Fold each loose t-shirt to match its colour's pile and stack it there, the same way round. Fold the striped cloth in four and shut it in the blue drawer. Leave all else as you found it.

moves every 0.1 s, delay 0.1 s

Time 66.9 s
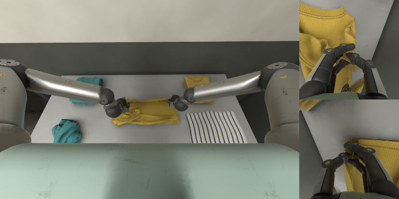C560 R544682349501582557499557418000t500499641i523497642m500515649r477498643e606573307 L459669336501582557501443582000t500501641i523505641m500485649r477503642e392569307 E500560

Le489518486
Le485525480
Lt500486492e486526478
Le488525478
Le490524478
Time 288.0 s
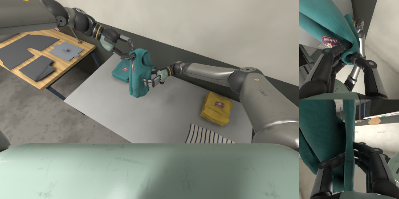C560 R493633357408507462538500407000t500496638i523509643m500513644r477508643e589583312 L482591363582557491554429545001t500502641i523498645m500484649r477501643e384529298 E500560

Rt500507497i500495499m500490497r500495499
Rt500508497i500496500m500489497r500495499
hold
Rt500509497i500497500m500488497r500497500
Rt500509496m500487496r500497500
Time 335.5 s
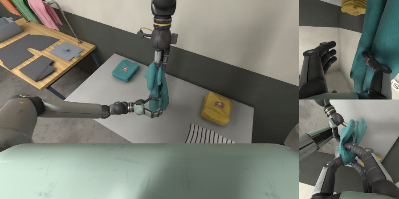C560 R511590341500598479533520592000t500503640i523494642m500515650r477493641e556486292 L515648321600504508492500600067t500543645i523459647m500459647r477459647e388594293 E500560

hold
hold
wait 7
R501499499501501500500 L502494500501498500500
R501499499501502500500 L503488501501497500500
R502499499500503500500 L503487501500496500500
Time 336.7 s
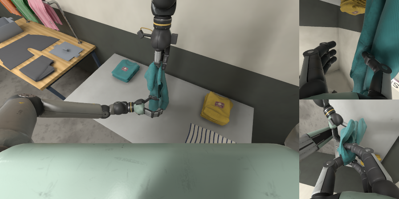C560 R511590341500598480535519592000t500503640i523494642m500515650r477493641e556486292 L515646321599503510490500600067t500543645i523459647m500459647r477459647e387593292 E500560

L503490502500496500500
R502499499500502500500 L503494502500496500500
R502499499500503500500 L503496502500496500500
R502499499500503500500 L503500502500496500500
R502499499500503500500 L503504502501496500500
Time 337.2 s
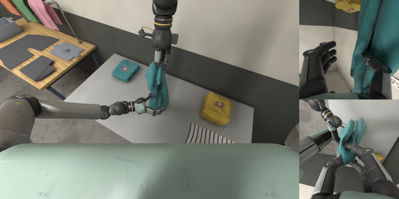C560 R512590342499598479539519590000t500503640i523494642m500515650r477493641e558487293 L516643323598503517483500598067t500543645i523459647m500459647r477459647e387594291 E500560

R502499499500504500500 L503508502501496500500
R502499499500504500500 L503510502500496500500
R502499498500504500500 L504509503500496500500
R502499498500504500500 L504507503500496500500
R502499499501504501500 L503501502500497500500
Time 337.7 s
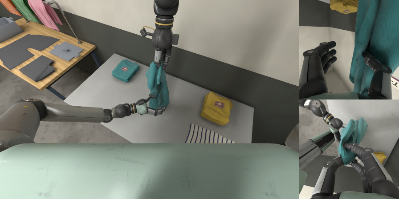C560 R512590342498598479546520587000t500503640i523494642m500515650r477493641e559487293 L518648326597503525475500597067t500543645i523459647m500459647r477459647e389599290 E500560

R502499499501504501500 L503496501500498500500
R502499499500504500500 L503492501500498501500e501496504
R502499499500504500500 L503490501500497501500e500495504
R502499500500505500500 L502491501500497500500
R502499499500505500500 L503494500
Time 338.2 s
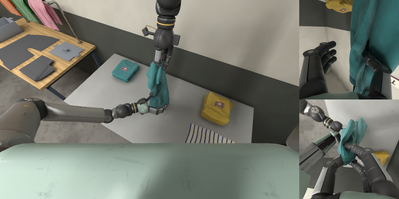C560 R513590342495598480553519583000t500503640i523494642m500515650r477493641e562488294 L519644327596504529471500596067t500543645i523459647m500459647r477459647e389598291 E500560

R502499499500505500500e506505506 L503497501500498500500
R503499499500505500500e508507507 L503500501
R503500499500504500500e507506506 L504504501500498500500
R503499499500504500500e505505505 L504507501
R502499498500504500500 L504509500500499500500
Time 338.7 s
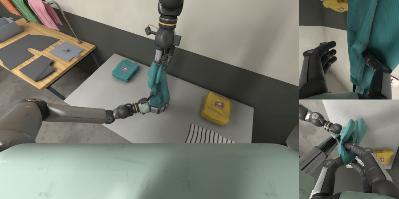C560 R513590342494598480560520578000t500503640i523494642m500515650r477493641e566490296 L520646328595504532468500595067t500543645i523459647m500459647r477459647e391600291 E500560

R501499498500504500500 L503510500500499500500
R501499498500503500500 L501507499
L501502499501499500500
hold
hold
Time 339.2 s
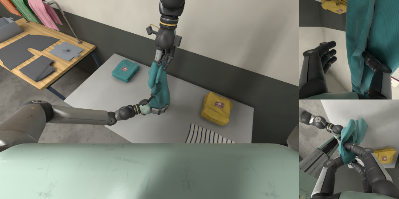C560 R514590342493598481563520575000t500503640i523494642m500515650r477493641e567490296 L521649329594503534466499594067t500543645i523459647m500459647r477459647e392602290 E500560

hold
hold
R501499499
L500500499
hold
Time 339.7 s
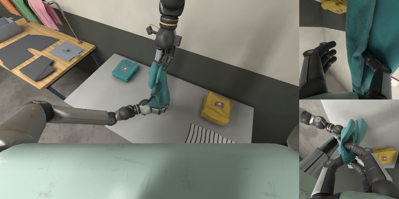C560 R514590342493598481563520575000t500503640i523494642m500515650r477493641e567490296 L521649329594503534466499594067t500543645i523459647m500459647r477459647e392602290 E500560

hold
hold
hold
hold
hold
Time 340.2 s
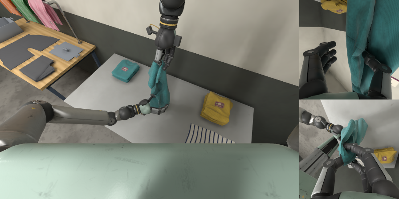C560 R514590342493598481563520575000t500503640i523494642m500515650r477493641e567490296 L521649329594503534466499594067t500543645i523459647m500459647r477459647e392602290 E500560

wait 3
L500499500t500498500i500502500m500502500r500502500
Lt500497500
L499499501t500489499i500506500m500506500r500506500
L499499502t500498500i500502500m500502500r500502500
L499499502t500497500i500505500m500505500r500505500
L500499501t500496500i500505500m500505500r500505500
